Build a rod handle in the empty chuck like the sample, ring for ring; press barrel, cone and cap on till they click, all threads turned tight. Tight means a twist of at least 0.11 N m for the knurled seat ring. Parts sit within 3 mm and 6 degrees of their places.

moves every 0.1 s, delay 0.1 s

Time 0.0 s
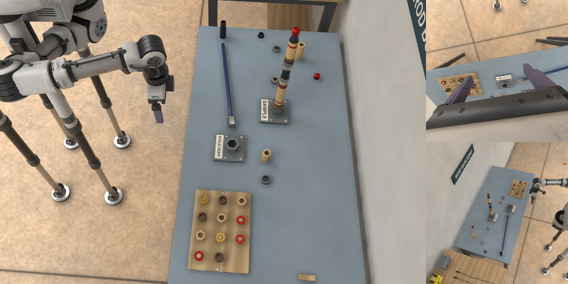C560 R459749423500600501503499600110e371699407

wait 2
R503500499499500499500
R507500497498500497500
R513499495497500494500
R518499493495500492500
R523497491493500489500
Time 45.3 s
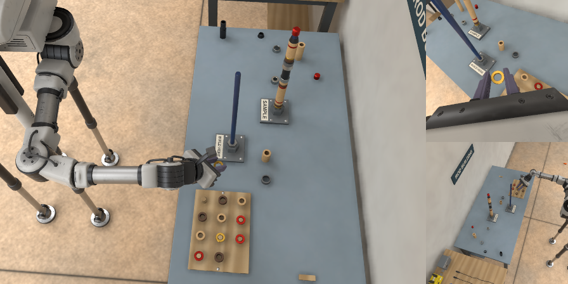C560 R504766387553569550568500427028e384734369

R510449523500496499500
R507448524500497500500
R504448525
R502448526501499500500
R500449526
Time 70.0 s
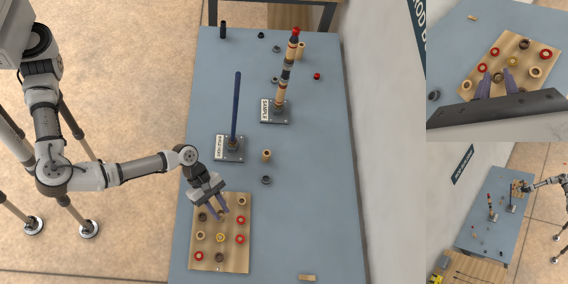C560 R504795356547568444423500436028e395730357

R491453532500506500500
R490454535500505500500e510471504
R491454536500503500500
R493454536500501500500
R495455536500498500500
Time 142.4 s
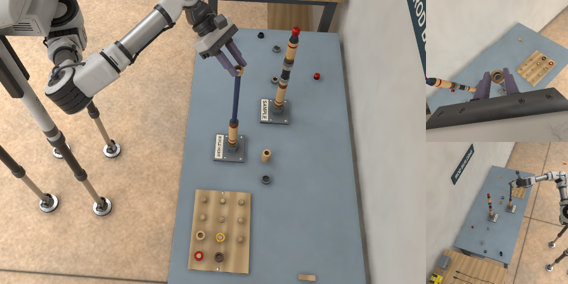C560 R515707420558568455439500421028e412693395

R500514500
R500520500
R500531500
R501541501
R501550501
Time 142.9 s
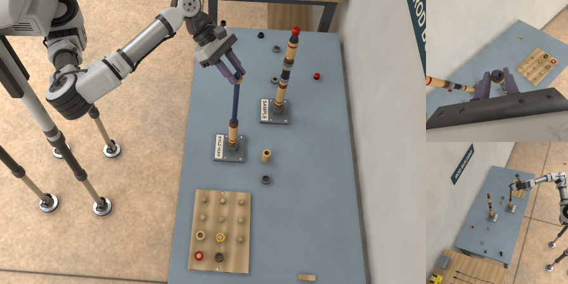C560 R515720420558568455439500421028e412699392

R501552501
R500553501
R500553501
R501554501
R501553500
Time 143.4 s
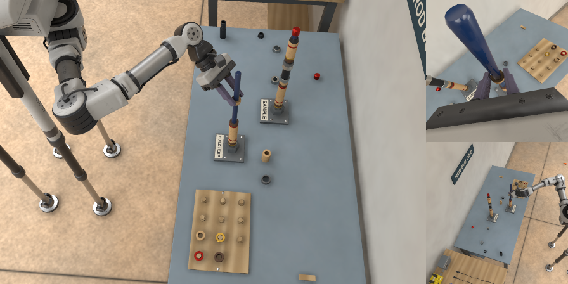C560 R516747420558568455439500421028e412711389

R501550500
R500545501
R500534501
R500522501500500500516
R500510500
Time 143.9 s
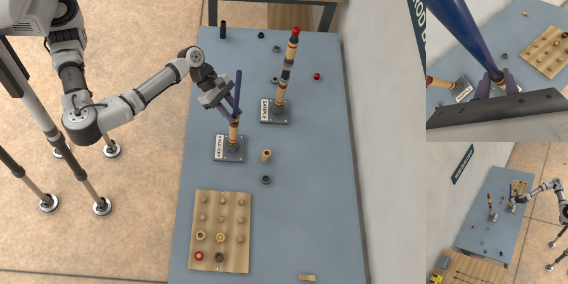C560 R516766421558568455439500421028e413721388

hold
R500500500
hold
hold
hold
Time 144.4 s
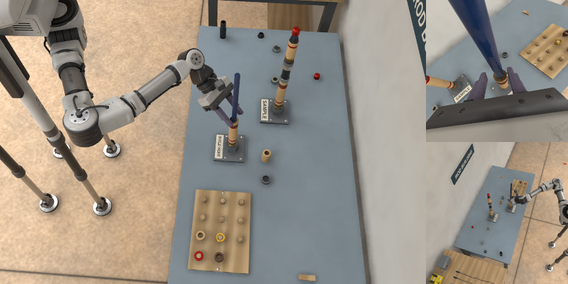C560 R516767421558568455439500421044e413722388

hold
hold
R495497504
R488494509
R480490516
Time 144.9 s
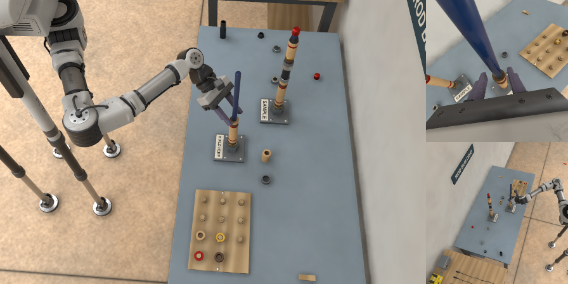C560 R513766423558568455439500421044e413721388

R477489521
R487493525
R501501528e522495508
R517510533500499501500
R527515538
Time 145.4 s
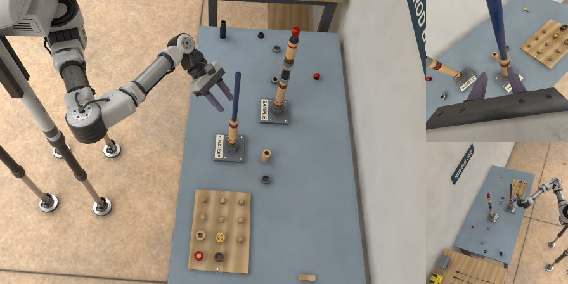C560 R512765437558568456440500420044e420719391

R533518543501498500500
R534519545
R534519544500497500500
R533520544500496500503
R533521543500495500500
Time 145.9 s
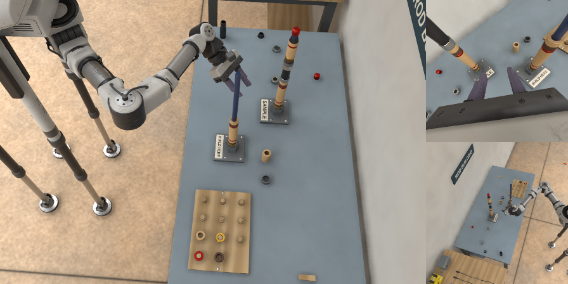C560 R528774457560568458443500418044e444725406

R533522543500494499500
R533523542500492499500
R533524542500490500500
R533525541500489500500
R533526541500488500500
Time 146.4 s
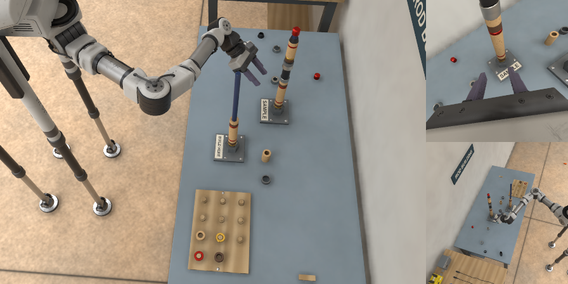C560 R544786478565568466454499411047e459732422

R533526541501487499500
R532527540501487499500
R528529535500488500500
R523529528500490500500e509512523
R514526517500493500500
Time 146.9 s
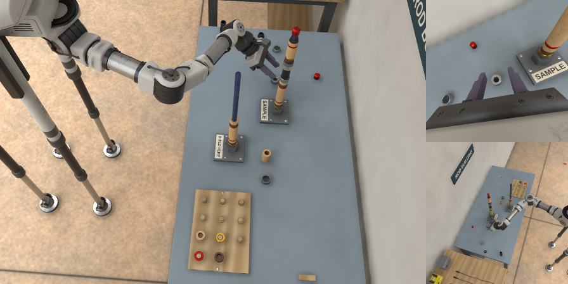C560 R559801496570568480473499404047e467740437

R507520507
R502512501
hold
R500500499
hold
R500500500
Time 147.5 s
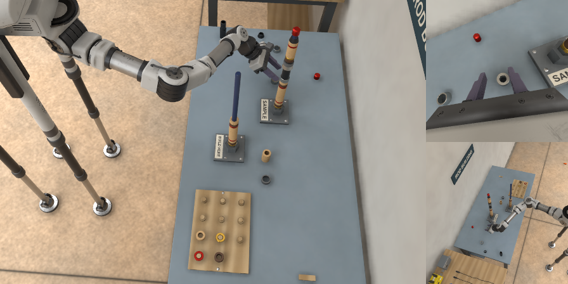C560 R561806498571568482476500403047e467742439

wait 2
R499503497
R498507495
R498511494
R498513495
R499513497501500500500
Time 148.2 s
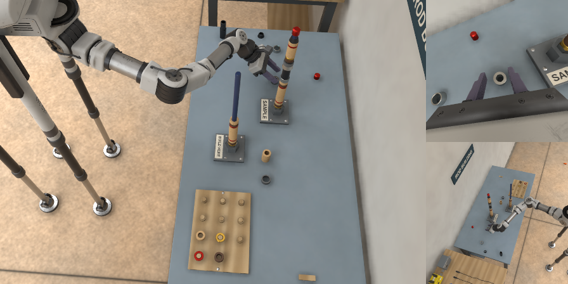C560 R560810496571568482476499403047e466744438

R500511499
hold
R500502500
hold
R499500500500500500480
hold
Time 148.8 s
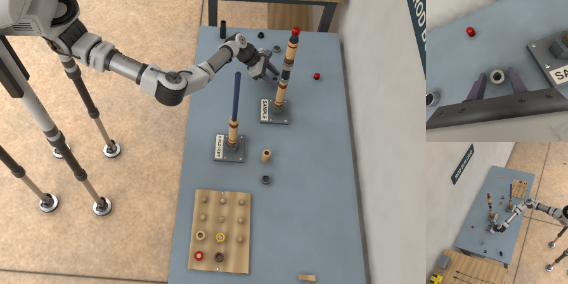C560 R560813496571568483476500403047e466746438

hold
hold
hold
hold
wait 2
R500493500500500500496
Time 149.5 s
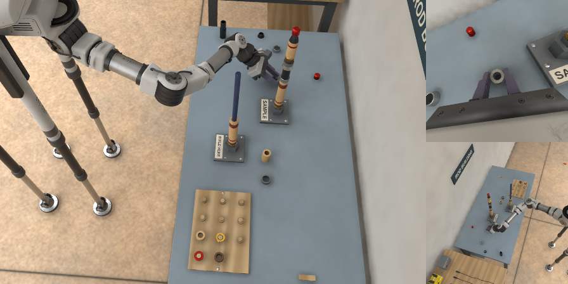C560 R560812496571568483476500403030e466746438

R500485500
R499473499
R497464496
R489457488500501500500e495474481
R481455479500502500500e489471472
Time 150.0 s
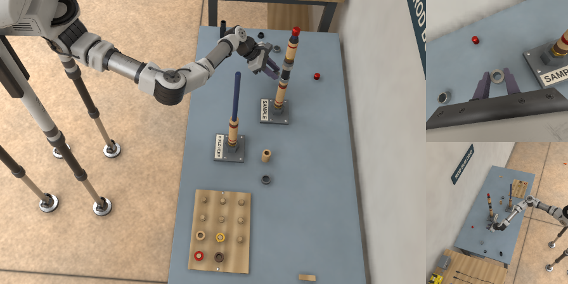C560 R558799494571568482475500403030e465739433

R475455473500503500500
R473455471500503500500
R473456470499504500500
R473456470499504500500
R473456470500504500500
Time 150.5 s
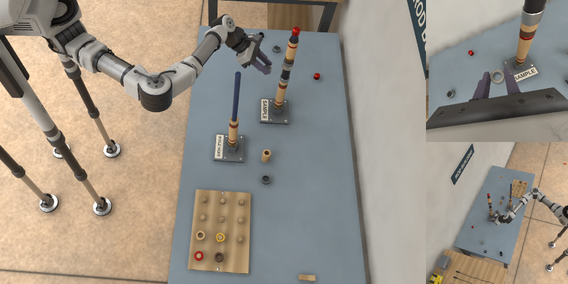C560 R545776480570568478470500405030e456726417

R474456469500504500500
R474456469500505501500e475472477
R474456469500505501500
R474456469500505500500
R474457468500506500500
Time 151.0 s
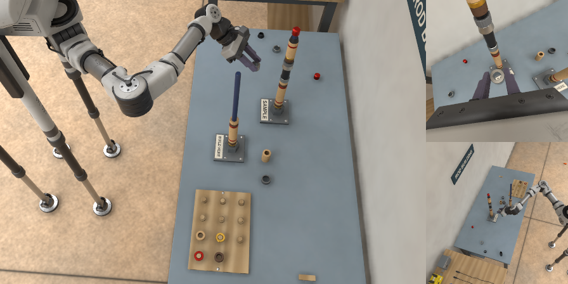C560 R532754465568568473463500407030e442713405

R474457467500507500500
R474457467500507500500
R475457467500507500500
R475457467500507500500
R475457466500508500500
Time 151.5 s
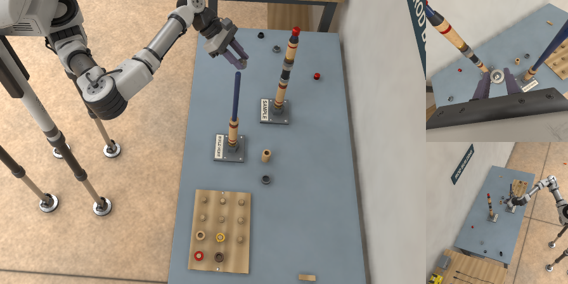C560 R517730447564568465451501413030e427703398

R475457466500508500500
R475458466500508501500
R476458467500508501500
R482462469500507500500
R489467473499506500500
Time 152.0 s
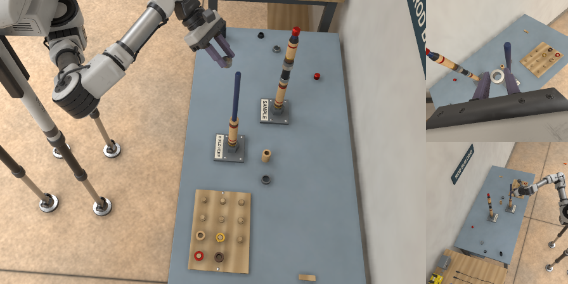C560 R506710430559568457441501420030e413696394

R499477479499504500500
R506485485
R507493492
hold
hold
